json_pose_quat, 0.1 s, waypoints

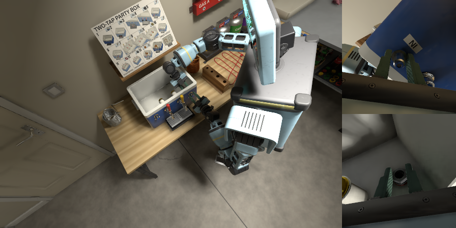R 443 -47 160, -53 3 -85, -51 -81 29, 26. L 385 -16 156, 84 -54 -2, 44 71 -55, 29. Base. Camera 122 549 1079, 33 -36 -87, -89 -42 -16
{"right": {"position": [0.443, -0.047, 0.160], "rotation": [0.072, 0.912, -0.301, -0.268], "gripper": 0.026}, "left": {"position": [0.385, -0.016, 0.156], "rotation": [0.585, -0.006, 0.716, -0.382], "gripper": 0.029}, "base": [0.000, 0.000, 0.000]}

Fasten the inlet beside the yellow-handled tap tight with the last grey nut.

{"right": {"position": [0.443, -0.048, 0.160], "rotation": [0.074, 0.914, -0.298, -0.266], "gripper": 0.000}, "left": {"rotation": [0.536, -0.092, 0.708, -0.451]}, "base": [0.000, 0.000, 0.001]}
